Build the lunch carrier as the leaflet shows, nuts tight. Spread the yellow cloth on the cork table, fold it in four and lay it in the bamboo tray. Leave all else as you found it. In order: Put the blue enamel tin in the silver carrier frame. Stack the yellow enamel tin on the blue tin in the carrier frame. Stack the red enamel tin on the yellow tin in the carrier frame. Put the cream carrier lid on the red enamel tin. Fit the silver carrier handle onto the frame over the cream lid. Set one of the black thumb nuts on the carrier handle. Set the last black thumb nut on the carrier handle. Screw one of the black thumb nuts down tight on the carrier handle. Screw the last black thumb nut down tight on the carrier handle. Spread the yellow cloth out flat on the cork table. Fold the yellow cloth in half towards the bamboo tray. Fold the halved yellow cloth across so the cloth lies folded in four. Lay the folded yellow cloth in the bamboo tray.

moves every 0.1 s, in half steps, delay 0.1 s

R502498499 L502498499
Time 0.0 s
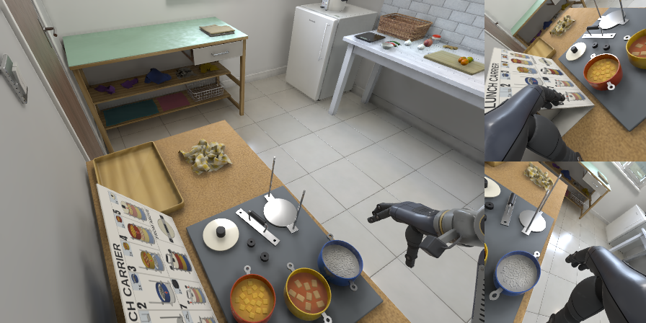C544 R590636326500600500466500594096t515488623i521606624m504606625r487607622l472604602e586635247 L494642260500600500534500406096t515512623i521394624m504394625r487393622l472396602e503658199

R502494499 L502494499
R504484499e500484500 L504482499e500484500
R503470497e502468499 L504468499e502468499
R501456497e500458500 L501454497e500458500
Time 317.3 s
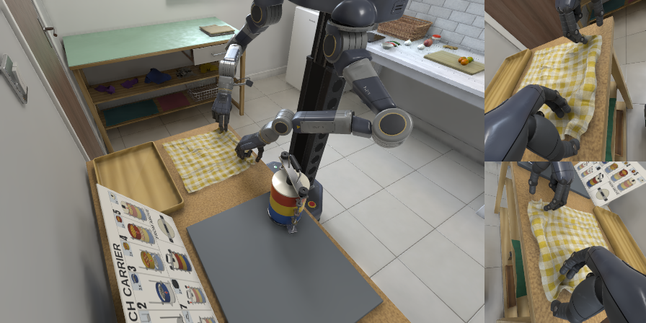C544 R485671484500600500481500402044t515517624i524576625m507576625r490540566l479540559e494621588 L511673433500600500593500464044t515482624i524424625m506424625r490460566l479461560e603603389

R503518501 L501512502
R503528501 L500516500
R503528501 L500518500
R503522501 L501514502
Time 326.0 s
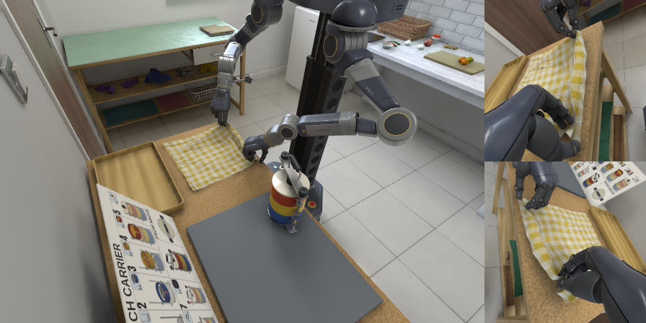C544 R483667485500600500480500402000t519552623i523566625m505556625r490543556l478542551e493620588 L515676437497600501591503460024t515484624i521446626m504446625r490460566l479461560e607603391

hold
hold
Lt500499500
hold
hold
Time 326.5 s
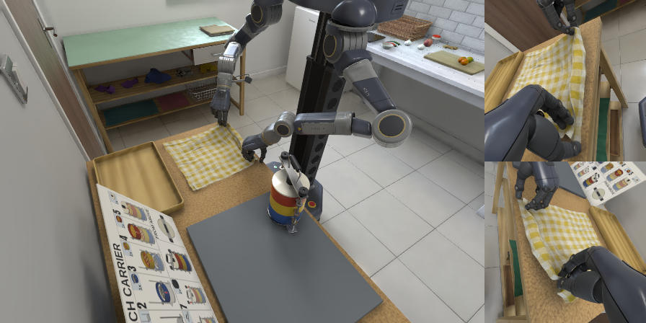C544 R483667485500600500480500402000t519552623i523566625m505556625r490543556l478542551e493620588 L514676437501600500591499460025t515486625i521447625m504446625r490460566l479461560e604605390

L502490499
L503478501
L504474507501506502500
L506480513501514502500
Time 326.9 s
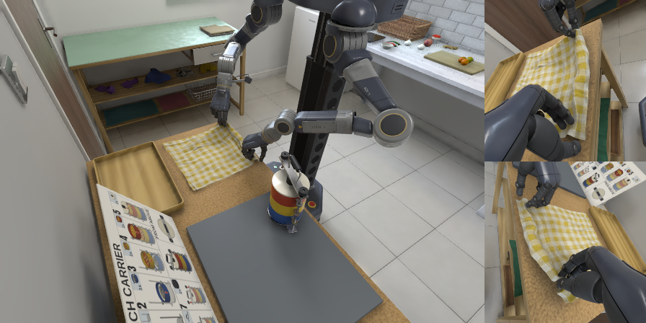C544 R483667485500600500480500402000t519552623i523566625m505556625r490543556l478542551e493620588 L514674437501600500591499459024t515485625i521446626m504446625r490460566l479461560e604604390

L507492515501520502500
L507506515501522502500
L503516509501514502500
L499520503
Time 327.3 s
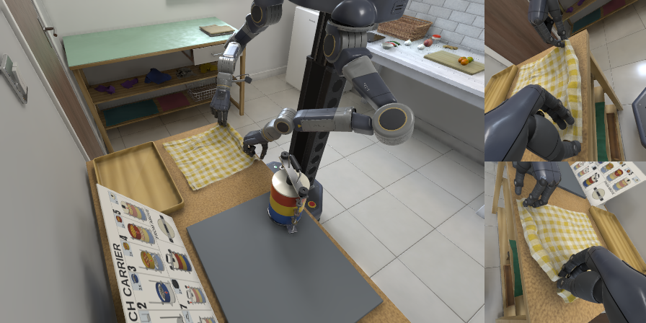C544 R483667485500600500480500402000t519552623i523566625m505556625r490543556l478542551e493620588 L515673439500600500585500448024t515485625i521446626m504446625r490460566l479461560e600598386

L500520500
L499518498
L500510500
hold
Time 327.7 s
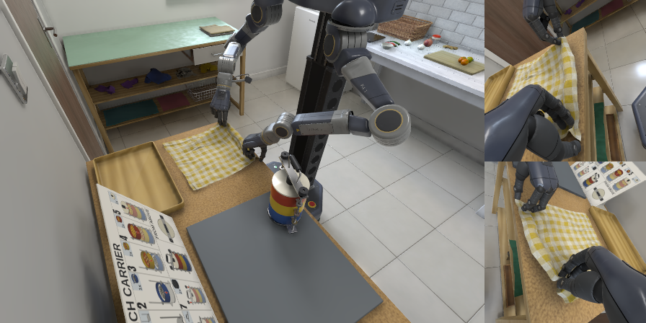C544 R483667485500600500480500402000t519552623i523566625m505556625r490543556l478542551e493620589 L515676440499600501584501446024t515486625i521448625m504446625r490460566l479461560e599599386

Lt499502500i500498500
Lt498504500
Lt498488500
Lt494490500
Lt492490500
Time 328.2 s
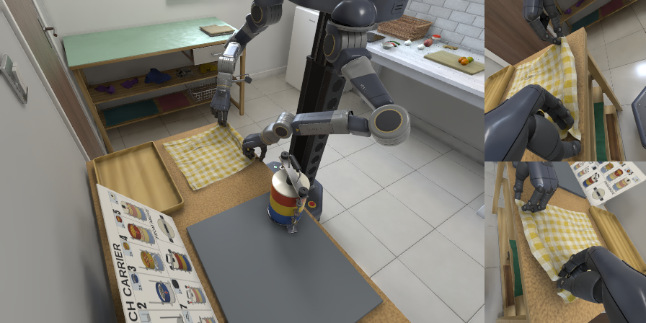C544 R483667485500600500480500402000t519552623i523566625m505556625r490543556l478542551e493620588 L515676440499600500584501446024t515485625i521447625m504446625r490460566l479461560e599599386

Lt491491499
Lt491492499
hold
hold
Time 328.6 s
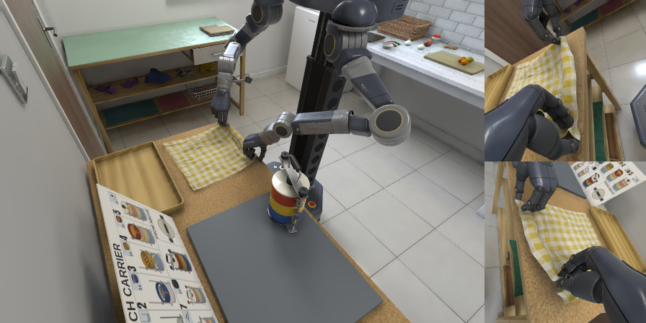C544 R483667485500600500480500402000t519552623i523566625m505556625r490543556l478542551e493620588 L515676440500600500584500446021t511481626i521446625m504446625r490460566l479461560e599599386

L499508496501502502500t495495499
Lt498496499
Lt500496500
Lt502496500
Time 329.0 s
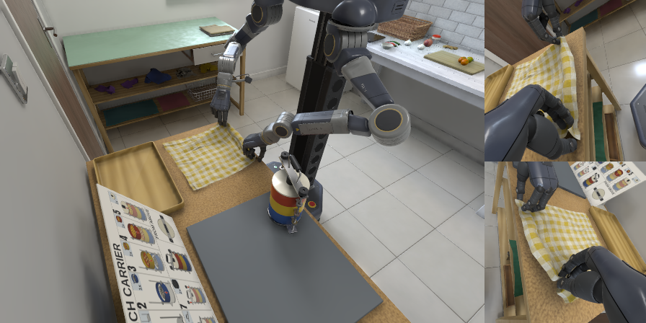C544 R483667485500600500480500402000t519552623i523566625m505556625r490543556l478542551e493620588 L515676440500600500584500446019t510480626i521446625m504446625r490460566l479461560e598598385

L499508498t503496500
Lt503497500
Lt503497500
hold
hold
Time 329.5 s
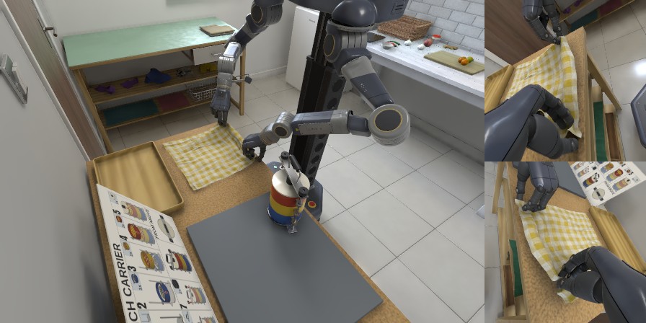C544 R483667485500600500480500402000t519552623i523566625m505556625r490543556l478542551e493620588 L515676439500600500584500446020t512481626i521446625m504446625r490460566l479461560e598598385

L501506502499500498500t502496500
L501506502496500495500
L501504502496498493500t501496500
L500502500495498491500t500495500
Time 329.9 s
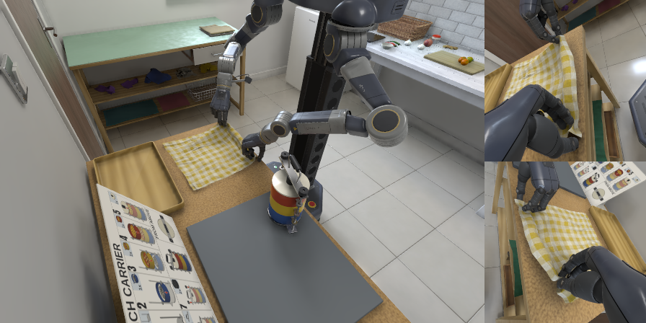C544 R483667485500600500480500402000t519552623i523566625m505556625r490543556l478542551e493620588 L515676440503600498584497446017t514478626i521446625m504446625r490460566l479461560e597599385

L502502499496500495500t499497500
hold
Lt499499500
hold
Lt502484497
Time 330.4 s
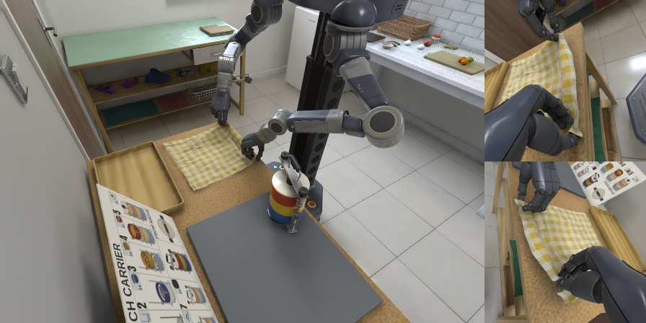C544 R483667485500600500480500402000t519552623i523566625m505556625r490543556l478542551e493620589 L515676440505600497584494446014t513475626i521446625m504446625r490460566l479461560e595600385

L502502499t503480495
Lt504481495
Lt503484495
hold
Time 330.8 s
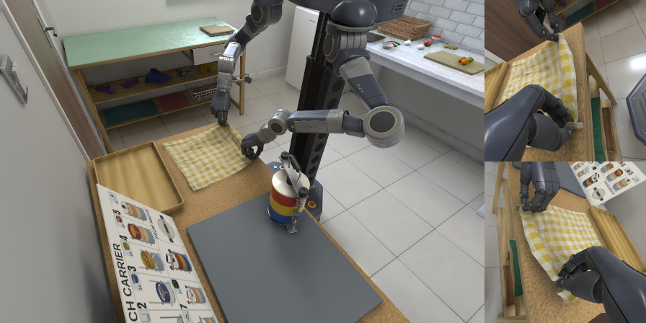C544 R483667485500600500480500402000t519552623i523566625m505556625r490543556l478542551e493620589 L515676439505600497584494446000t515458623i521445625m504446625r490460566l479461560e595600385

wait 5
Lt504485494i499505498m501505497
hold
hold
Li499506498m500504497
hold
Lm500504497
Lt504486494m500505497
hold
Lm501505497
hold
hold
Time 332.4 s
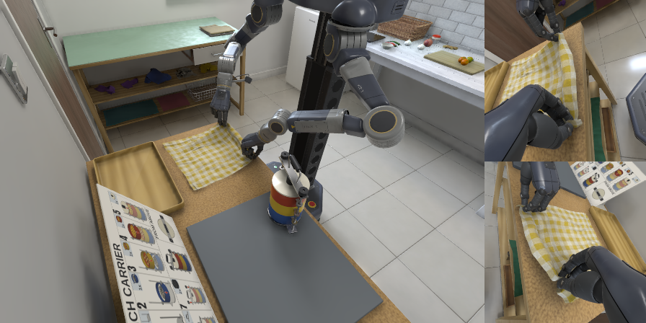C544 R483667485500600500480500402000t519552623i523566625m505556625r490543556l478542551e493620588 L515676439505600497584494446000t515456622i521444625m504447623r490460566l479461560e595599385

hold
L499496498500496500500
L498488494501492502500
L497480492501492504500
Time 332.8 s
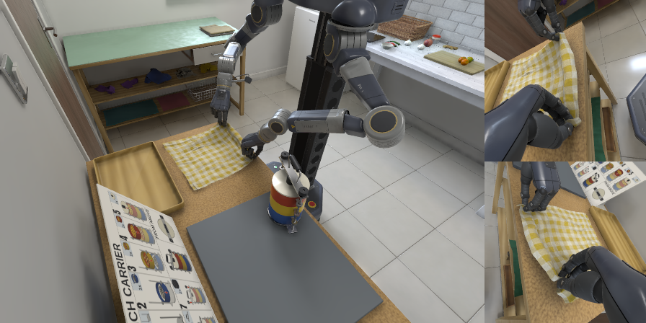C544 R483667485500600500480500402000t519552623i523566625m505556625r490543556l478542551e493620588 L515676439506600497584493447000t515456622i521443626m505447623r490460566l479461560e595599385

L499474492502492506500
L501474491502490506500
L499474492501488504500
L499476490501490504500
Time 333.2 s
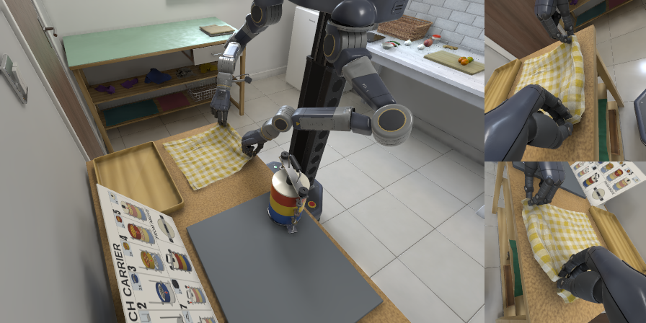C544 R483667485500600500480500402000t519552623i523566625m505556625r490543556l478542551e493620589 L514670437502600499589498454000t515456622i521443626m505447623r490460566l479461560e600599386

L497478492503492503500
L499486496
L500494500501498502500
hold
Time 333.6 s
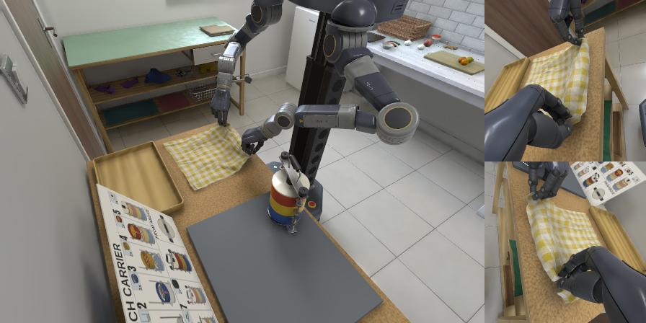C544 R483667485500600500480500402000t519552623i523566625m505556625r490543556l478542551e493620589 L513667435500600500591500458000t515455622i521443626m505447623r490460566l479461560e603598387

L503500501
hold
hold
R490488495500498500500 L490488495500498500500
R479476488500496500500 L479476488500494500500
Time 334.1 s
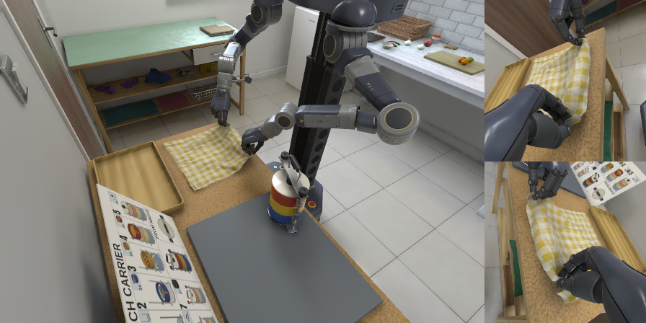C544 R483667485500600500480500402000t519552623i523566625m505556625r490543556l478542551e493620588 L513667435500600500591500458000t515455622i521443626m505447623r490460566l479461560e604598387

R469466483500494500500 L470468480500492500500
R462462481500494500500 L467464477500490500500
R454460477500492500500 L459460472500488500500
R447458474500490500500 L451458468498486501500
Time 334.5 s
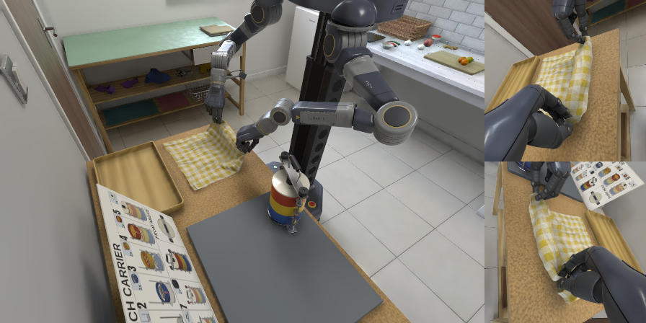C544 R476660481500600500484500401000t519552623i523566625m505556625r490543556l478542551e485618584 L507660431500600500593500463000t515455622i521443626m505447623r490460566l479461560e600596385

R436462467500490500500 L441462463498484501500
R428470463500488500500 L433470457500482500500
R423484460498486501500 L429486452500480500500
R423500459498488501500t498517492 L429502452500480500500e444502496
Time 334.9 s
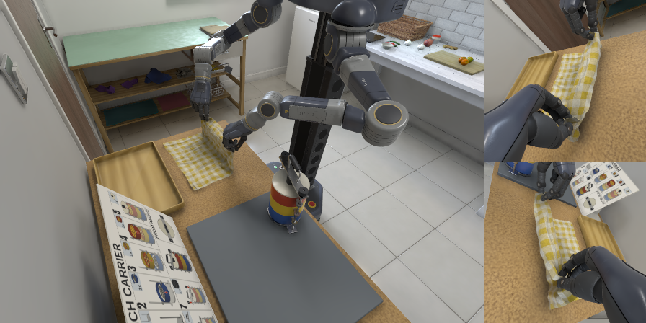C544 R463653474500600501492501400000t519553623i523567625m505556625r490543556l478542551e473612576 L495653423500600500597500475000t516455622i521443626m505447623r490460566l479461560e590595382

R425518460499490503500 L432520453498482501500e443506500
R429534465499490503500 L434534455498486501500e447516505
R435550471 L445548462498490501500e453522510
R445556474500496500500 L453554467e460522512
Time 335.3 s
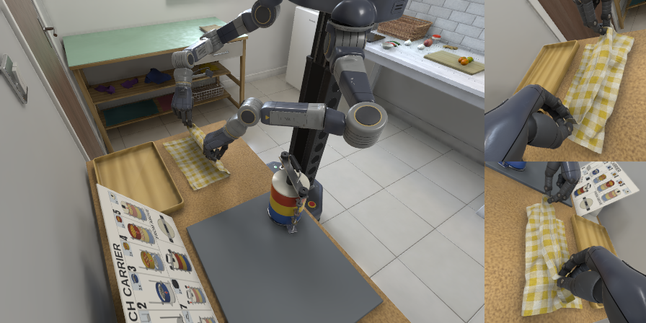C544 R446656465500600500501500400000t520554623i523568625m505553624r490543556l478542551e465609565 L479656413501600500599499487000t516455622i521443626m505447623r490460566l479461560e578597382

R455556479t497514493 L461554473499498503500e464522512
R463552483 L469550477499498503500e468520513
R469546489 L477544480498498501500
R474540492501498502500m500496498 L480536484498498501500
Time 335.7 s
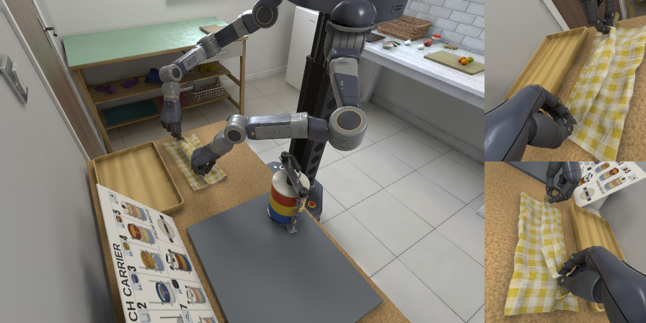C544 R436667459501600500503500400000t521556622i523570625m505549622r490543556l478542551e463611555 L470667407500600501600500490000t516455622i521443626m505447623r490460566l479461560e570601385

R479534494 L483530487
R484528495 L487526487498498501500
R491518499 L493516492
hold
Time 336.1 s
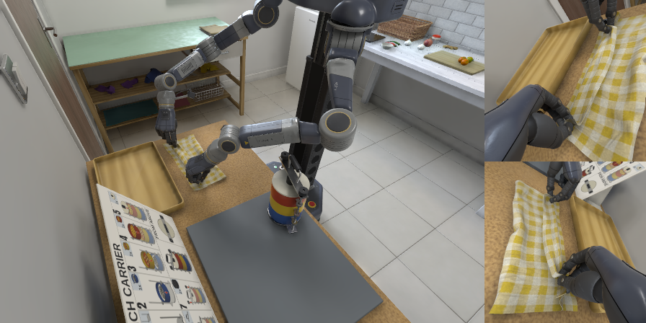C544 R431674456501600500504500400000t521556622i523570625m505548622r490543556l478542551e463612549 L465674404500600500600500492000t516455622i521443626m505447623r490460566l479461560e566604387

hold
hold
hold
R510492511506514500500 L513490506501492496500
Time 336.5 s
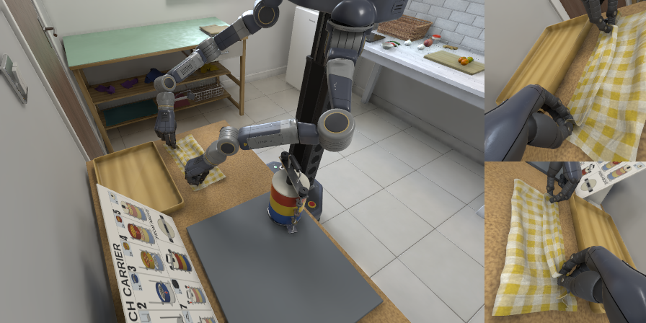C544 R430675456501600500504500400000t521556622i523570625m505548622r490543556l478542551e464612549 L465675403500600500600500492000t516455622i521443626m505447623r490460566l479461560e565604387

R522480514511526501500e491482524 L521480512501482491500
R527474516513532500500 L525472513500474487500
R529472516514534497500 L528470514499472485500
R526472514514536497500 L530470515501472485500e493480492
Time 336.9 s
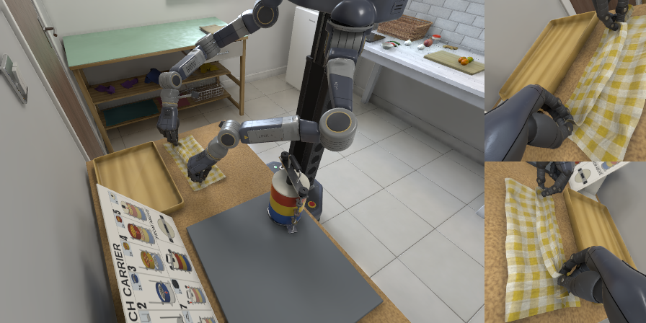C544 R434671458501600506489506401000t521556622i523570625m505548622r490543556l478542551e462610553 L468671405506600501600494503000t516455622i521443626m505447623r490460566l479461560e566603386

R526474514514536497500 L530470515501470485500e491482492
R528472514513534496500 L532468514501470485500
R529470516513534494500 L535466516503470484500
R532470519513536494500e491482497 L535466518504472486500
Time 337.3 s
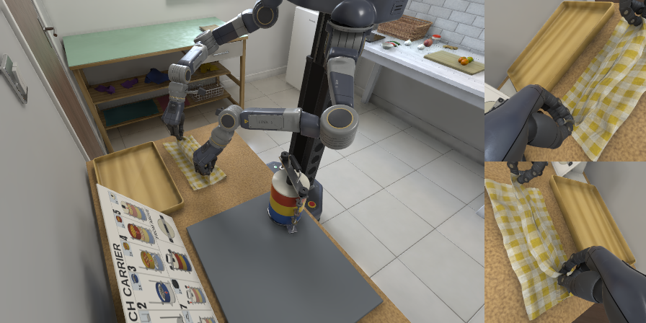C544 R439666460505599513466514407000t521557621i523570625m505548622r490543556l478542551e461607555 L474666409515599504596485522000t516455622i521443626m505446623r490460566l479461560e565600385

R532468521513536494500 L535468518504474488500
R532470521512532492500 L535472516504476488500
R532472519510530492500 L530476515504480488500
R527476518508528493500 L525478513505482490500
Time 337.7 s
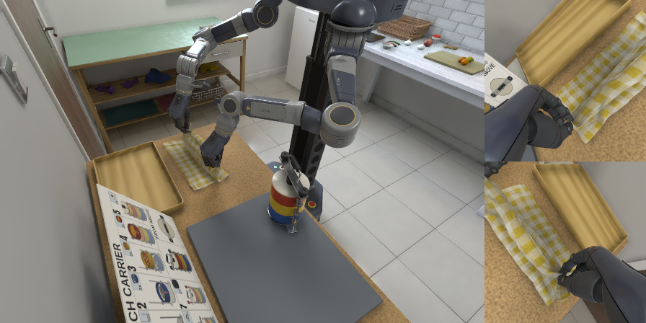C544 R446659464514597519445524420000t521557621i523570625m505548622r490543556l478542551e459604554 L481659412522597511588475541000t516455622i521443626m505447623r490460566l479461560e565598384

R524478515508524493500 L523480511504484492500
R522480514509520495500 L523482511504486492500
R519482513507516496500 L520486510502488493500e495488497
R513490508503510497500 L512492504
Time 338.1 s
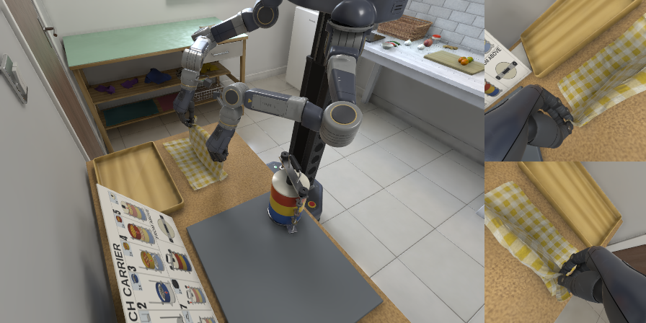C544 R452654468523595522431532435000t521557621i523570625m505548622r490543556l478542551e458603553 L487654415527595518579468552000t517454622i521442626m505450622r490460566l479461560e565597384

L505496503
R503500501
hold
hold
hold
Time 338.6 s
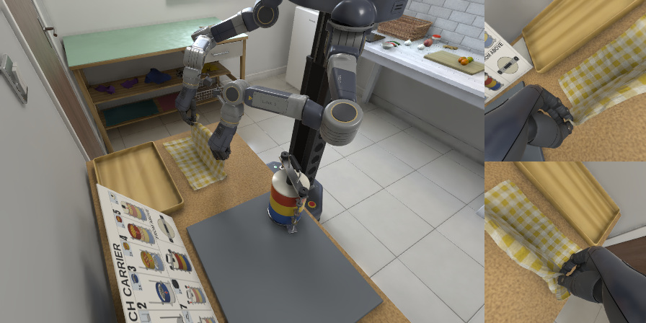C544 R454652469526594522428534439000t521557621i523570625m505548622r490543556l478542551e458602553 L488653416528594519577466554000t517454622i521442626m505450621r490460566l479461560e565595383

R499502503503504497500 L499500498503504497500
R495504504504506494500 L501502496504506494500
R493504504504508494500 L500504494504508494500
R492504507504508494500 L500504494504508494500
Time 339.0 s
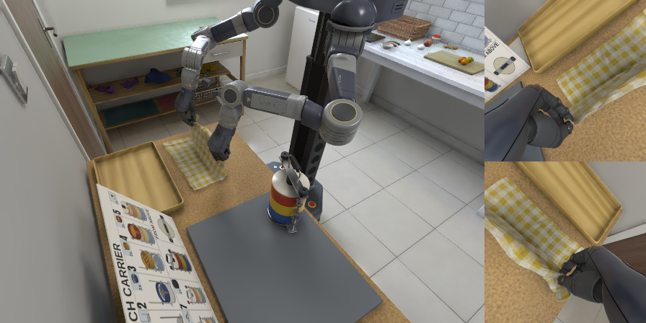C544 R453653469529593523428537442000t521557621i523570625m505548622r490543556l478542551e458602552 L488653416531593521577463551000t517454622i521442626m505450621r490460566l479461560e565595383

R492504509506508494500 L501504491504508492500
R492504509505508496500 L501504491502506493500
L501502496501504497500
R497500505502502499500 Li500508497
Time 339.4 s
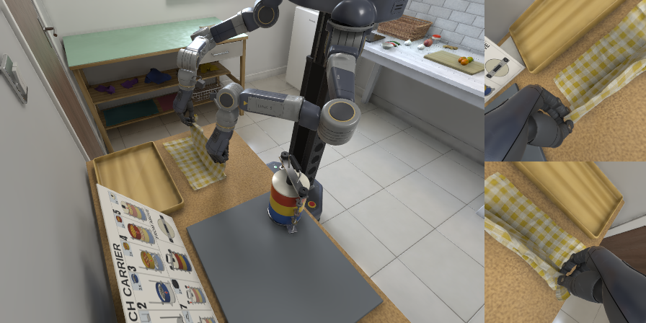C544 R452654470534591524426541447000t521557621i523570625m505548622r490543556l478542551e458602551 L488654414536591522578458546000t518452621i521441626m505451621r490460566l479461560e563595384

hold
L504498499499500498500
hold
R499500504
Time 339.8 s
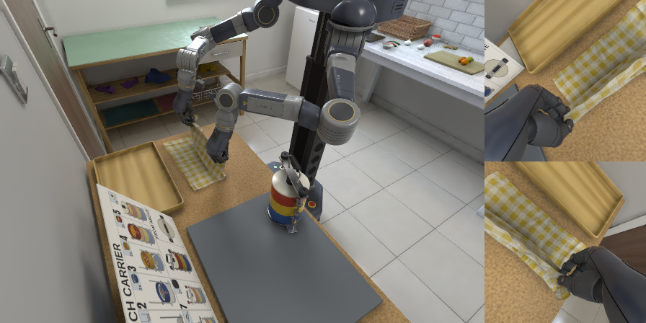C544 R452654470535591524426542447000t521557621i523570625m505548622r490543556l478542551e458602550 L488654414536591522578458546000t519451621i522440626m505451621r490460566l479461560e563595384

hold
hold
hold
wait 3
R489508498501500502500 L495510491499500503500
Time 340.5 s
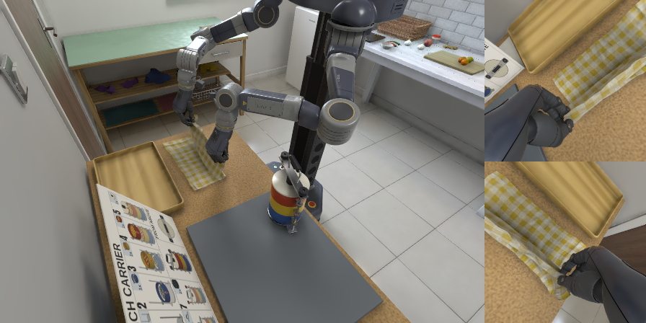C544 R452654470535591524426542447000t521557621i523570625m505548622r490543556l478542551e458603550 L488654414536591522578458546000t519451621i522440626m505451621r490460566l479461560e563595384

R478518492499500504500 L484520484497500503500
R471526489497500505500e499500490 L477526480497500503500
R466528486497498505500 L474528479497502503500
R463530485496498506500 L471532478496502506500
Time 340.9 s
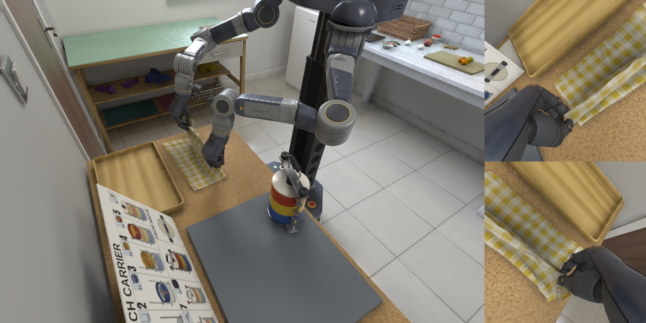C544 R447658467533592523426540446000t521557621i524570625m505548622r490543556l478542551e458603549 L484658411535592520579460546000t519451621i522440626m505451621r490460566l479461560e562596385

R463532483496500508500 L469534477496500506500
R460534482496500508500 L466534475496500506500e480508509
R458534482496498508500 L466532474496502508500e480506509
R461530484496498508500 L468530475494502508500
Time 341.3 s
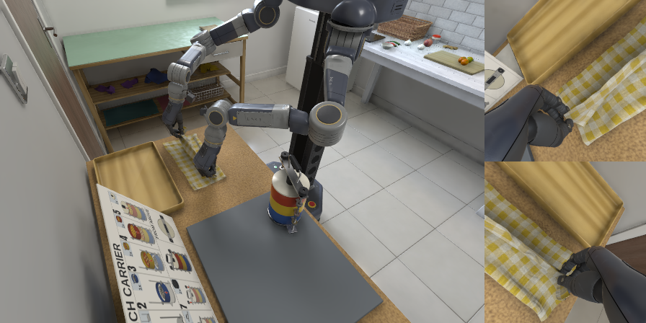C544 R440664463529593521425536444000t521557621i524570625m505548622r490543556l478542551e458604545 L477665407532593518581463546000t519451621i522440626m505452621r490460566l479461560e558599387

R465528484496498508500 L471528476494500508500
R470526487496498508500 L474526479494500506500
R473522490496498508500 L477522482496502506500
R474518492496500508500 L482518483496502506500
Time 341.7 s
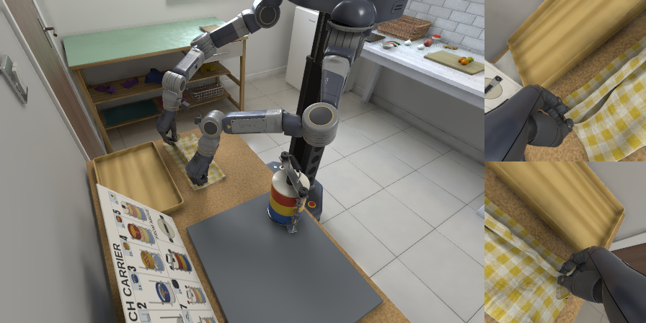C544 R432671458524595519425531441000t521557621i524570625m505548622r490543556l478542551e459606541 L469672403527595515583469546000t519451621i522440626m505452621r490460566l479461560e555601389

R478516492496500506500 L484514484496500506500
R481514494497500505500 L487512485496500506500
R484512495499500504500 L488512489
R489506499
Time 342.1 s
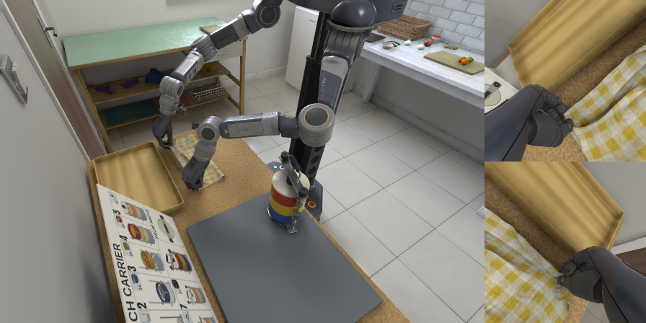C544 R428675455521596516424527440000t521557621i524570625m505548622r490543556l478542551e460607538 L465675400523596513585473546000t519451621i522440626m505452621r490460566l479461560e553602390

R495504504499500503500 L499502496
hold
hold
hold
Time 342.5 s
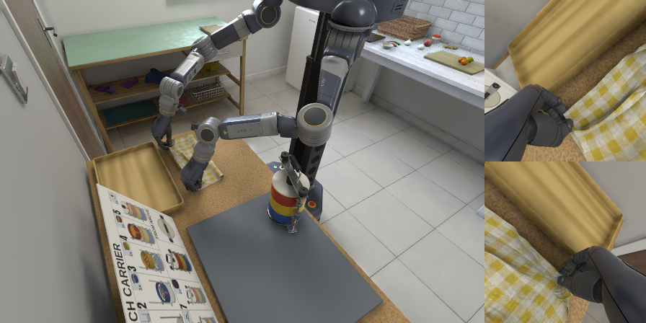C544 R428675455520597515425525439000t521557622i523570625m505548622r490543556l478542551e460607538 L464675400523596513585474546000t519451621i522440626m505452621r490460566l479461560e552603391

R496502506499500503500t496512494m500498499e496494501 L502500493t496514503i502499499m501488504
R495500504497498505500t495501499i499494499m501505501r500499502l500499501e498496507 L503500491t495529504i502491499m501481505
R495500504496498508500t495480503i500500499m501517503r500499504l501499503 L504500488t494533504i502489499m501482504
R498498501494496508500t494463503i500505500m501524503r500497507l501498507 L504498492t498517501i501491500
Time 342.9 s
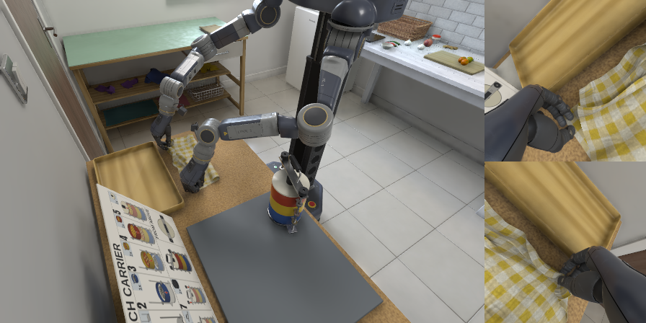C544 R427675455518597515424523439000t521557622i523570625m505548622r490543556l478541551e460607539 L464676398523596512585474546006t517461623i523439625m506442624r490460566l479461560e552603391

R498496501494496506500t495464502i501506500m501524503r500498508l501499505 L504496492t500502500i500493501
R498494501494496506500t497473500m500518502 L504498492t501495500i500495501
R498496501494496506500t499490499m500513501r500500502l500500502 L504498492t501495500i500496501
R498496501494494508500m500510501r500500501 L504498492
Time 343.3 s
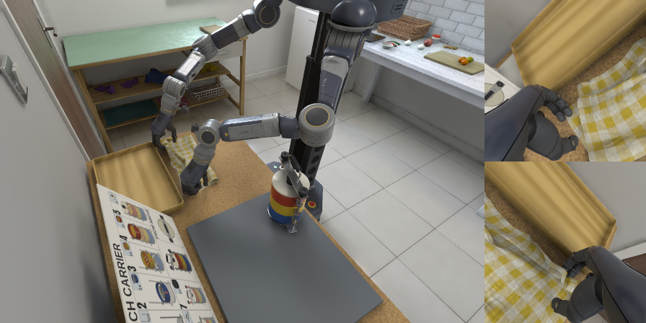C544 R426675455512599510425516435040t515519624i524575625m506573625r490540565l479540557e460608542 L465675396523597512585474546030t515476625i524431625m506432625r490460566l479461560e553603390

R498496501494494508500r500500501l500500502 L506498492
R499498503494494506500 L506498492
R497498503494494506500 L506498492i499499500e501494496
R497494503494494506500m500500501l500499501 L506496492i499500500e503492495
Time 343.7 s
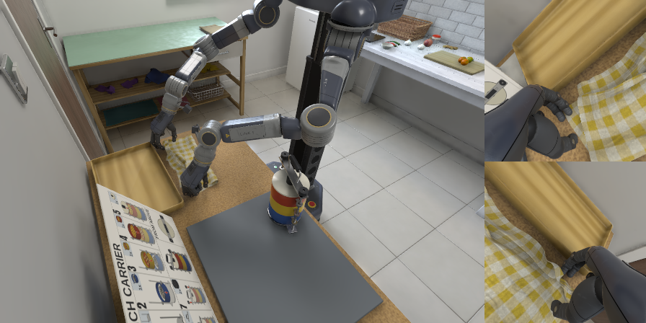C544 R425674455507600507427510432045t515518624i524575625m506580625r490540566l479540559e461609545 L466675395523597512585474546028t515474624i524430625m506432625r490460566l479461560e554602390

R499478504494490506500m500498500 L509484497499502504500i499501500
R503464508494486506500m500496500e495486523 L512470504496506508500i500502500
R511456513496480506500m500495499e494482534 L517462513495510510500
R523456520495474504500t500501501e496484539 L523460524496512512500i500502500
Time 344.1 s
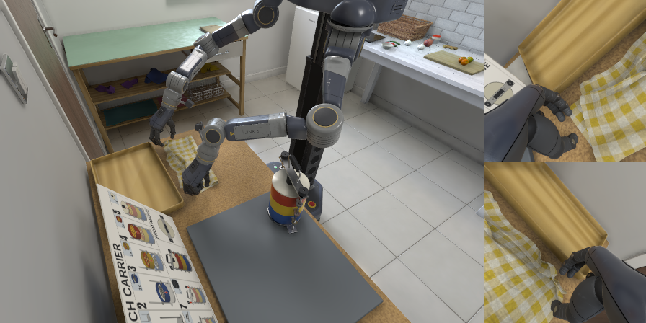C544 R424669456501600502434502425044t515518624i524575625m506578625r490540566l478539560e461609550 L467671394520598510587478544028t515474624i523431625m506432625r490460566l479461560e557601388

R539464523496470501500m500498500 L529466535496514512500i500501500
R553476526498468501500 L532472544496518512500
R565488529500468500500 L535478554496520514500
R567492530500468500500e510494541 L539484561495522516500e547508497
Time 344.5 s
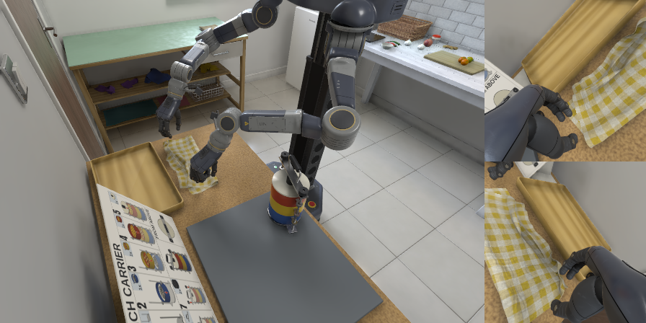C544 R432663460499600500450500414042t515519625i524575625m506576625r490540566l478539560e462606560 L472664400512599505593487535027t515474624i523432625m506432625r490460566l479461560e567601385

R569494529499466498500 L541488564495522516500
R565494529501468497500 L540490562496522514500
R540496518502480499500 L526492540
R513498506 L509496514501504502500
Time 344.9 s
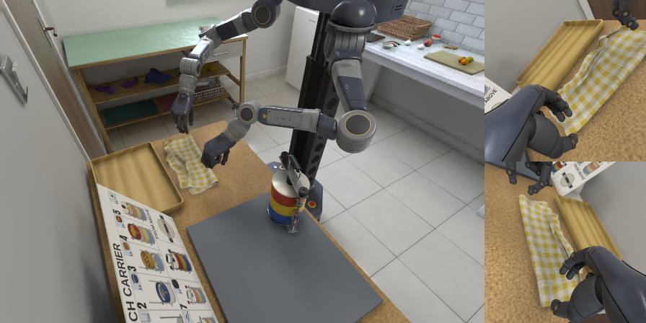C544 R447661467499600500474500403042t515519625i524575625m506575625r490540566l478539560e464605569 L481661414500600500598500518027t515474624i523432625m506432625r490460566l479461560e578604385

hold
hold
hold
hold
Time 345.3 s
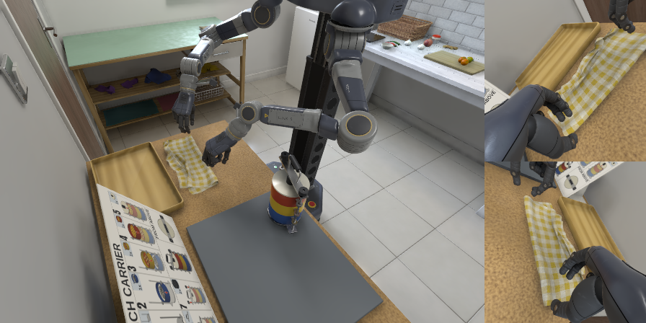C544 R447661467500600500475500403042t515519625i524575625m506575625r490540566l478539560e465605570 L481661415500600500598500518027t515474624i523432625m506432625r490460566l479461560e579604385

R503496503
hold
hold
hold
R492502496500512500500t500505500i500496500m500495500 L486504496500486500500t500495500i500505500m500505500
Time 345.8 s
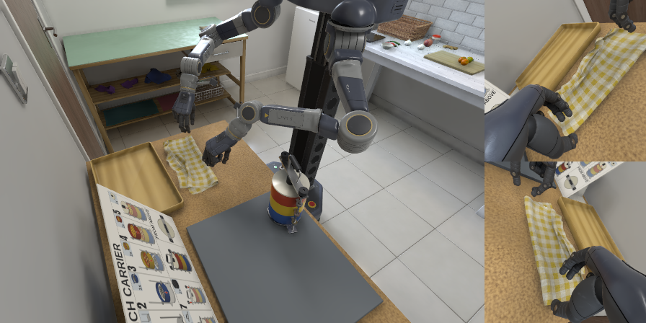C544 R447661467500600500475500403042t515519625i524575625m506575625r490540566l478539560e465605570 L481661415500600500598500518027t515474624i523432625m506432625r490460566l479461560e579604385

R482506491500524500500 L470508493498472501500
R479510488500528500500t500506500i500496500m500495500 L463508491498466501500i500505500m500505500
R479510488498528501500t500505500i500496500m500495500 L463508491500464500500t500496500i500505500m500505500
R482510489498528501500t500505500i500496500m500495500e504516480 L465508491500464500500t500496500i500505500m500505500e449514519
